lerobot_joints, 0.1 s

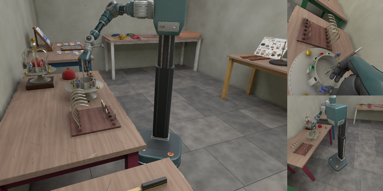R joints 87 131 -130 103 -40 20 100, 166 -536 911, 6 -1 -100, 100 6 6, 14, tips 15 32 124, 24 61 125, 7 61 125, -10 40 61, -21 40 55. Torso joints 818. Base. Camera 1393 114 1308, -90 -17 -40, -20 98 3
{"j1.pos": 86.7, "j2.pos": 131.2, "j3.pos": -130.2, "j4.pos": 103.1, "j5.pos": -40.3, "j6.pos": 20.4, "j7.pos": 99.7, "grip.pos": 15, "thumb_x.pos": 15.2, "thumb_y.pos": 31.7, "thumb_z.pos": 124.1, "index_x.pos": 24.0, "index_y.pos": 61.0, "index_z.pos": 125.0, "middle_x.pos": 6.6, "middle_y.pos": 61.4, "middle_z.pos": 124.8, "ring_x.pos": -9.6, "ring_y.pos": 39.8, "ring_z.pos": 60.9, "little_x.pos": -21.3, "little_y.pos": 39.8, "little_z.pos": 55.4, "t1.pos": 818.3, "forward.pos": 0.0, "left.pos": 0.0, "turn_left.pos": 0.0}

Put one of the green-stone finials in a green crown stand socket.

{"j1.pos": 78.1, "j2.pos": 133.0, "j3.pos": -121.0, "j4.pos": 108.9, "j5.pos": -41.3, "j6.pos": 20.3, "j7.pos": 106.0, "grip.pos": 16, "thumb_x.pos": 15.4, "thumb_y.pos": 31.3, "thumb_z.pos": 124.1, "index_x.pos": 24.1, "index_y.pos": 61.0, "index_z.pos": 125.1, "middle_x.pos": 6.6, "middle_y.pos": 61.6, "middle_z.pos": 124.8, "ring_x.pos": -9.6, "ring_y.pos": 40.3, "ring_z.pos": 64.5, "little_x.pos": -21.2, "little_y.pos": 39.6, "little_z.pos": 57.1, "t1.pos": 819.6, "forward.pos": 0.0, "left.pos": 0.0, "turn_left.pos": 0.0}
